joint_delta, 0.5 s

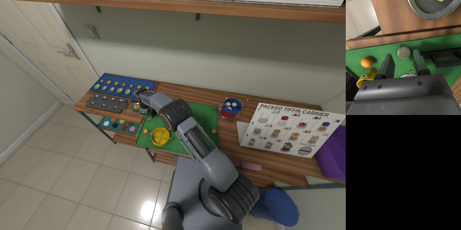R joints -52 64 58 2 55 -44, 430 486 61, 0 6 -100, 100 9 1, 46. Torso joints 547. Base. Head 14 55. Camera 9 184 744, 55 14 -82, 25 -97 0

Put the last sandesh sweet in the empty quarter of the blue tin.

R499543478500479500497
